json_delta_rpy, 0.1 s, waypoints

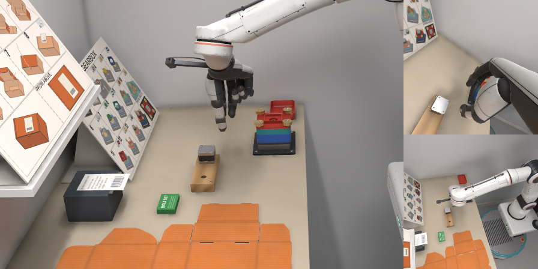R 597 -149 933, -1 -2 -100, -9 -100 2, 55, tips 21 29 176, 33 104 178, 9 105 177, -14 57 93, -30 56 84. Base. Camera 423 1433 1677, 13 -89 -44, -99 -11 -9

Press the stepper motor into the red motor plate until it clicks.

{"arm": {"position": {"x": 28.2, "y": 18.1, "z": 0.0}, "rotation": {"roll": 0.9, "pitch": -0.5, "yaw": 2.7}, "grip": 0.38, "thumb": {"thumb_x": 0.1, "thumb_y": -0.9, "thumb_z": 0.7}, "index": {"index_x": 0.0, "index_y": 1.2, "index_z": 0.7}, "middle": {"middle_x": 0.0, "middle_y": 0.4, "middle_z": 0.7}, "ring": {"ring_x": 0.0, "ring_y": 0.3, "ring_z": 0.8}, "little": {"little_x": -0.2, "little_y": 0.0, "little_z": 0.4}}}
